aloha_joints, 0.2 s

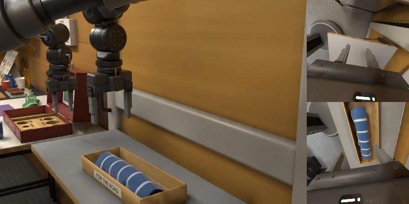R joints 119 49 -118 137 -73 9 98, 385 -313 204, 0 0 -100, 97 -23 0, 88. L joints 102 18 -118 93 -64 10 -123, 552 164 118, 1 0 -100, 96 -30 1, 46. Torso joints 809. Base. Camera -243 -1044 462, 72 66 -22, 67 -74 -2
[1.776, 0.311, -2.068, 1.616, -1.125, 0.170, -2.147, 0.42, 2.075, 0.864, -2.055, 2.397, -1.275, 0.150, 1.712, 0.80, 0.809, 0.000, 0.000, 0.000]

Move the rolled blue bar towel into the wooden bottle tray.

done
